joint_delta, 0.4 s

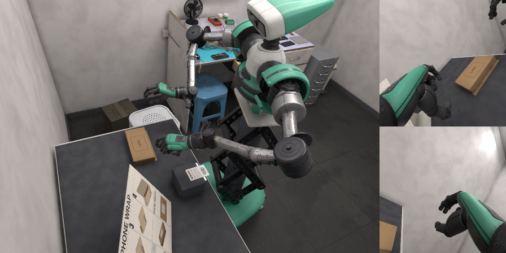R joints 77 41 -120 116 145 87 -61, 511 -103 174, 82 0 -57, 57 0 82, 29, tips 15 25 124, 23 70 125, 6 69 125, -10 40 66, -22 39 60. L joints 92 80 -124 130 -11 -36 98, 446 211 146, 40 -14 -91, -88 22 -42, 39, tips 15 -10 115, 15 -84 116, 6 -43 74, -10 -40 66, -22 -39 59. Torso joints 347. Base. Camera 508 937 995, -15 -71 -69, -99 13 9

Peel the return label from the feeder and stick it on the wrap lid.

R500500500500500501500500t500500500i500500500m500500500r500500500l500500500 L500501500500499500500501t500500500m500500500r500500500l500500499 B443564541
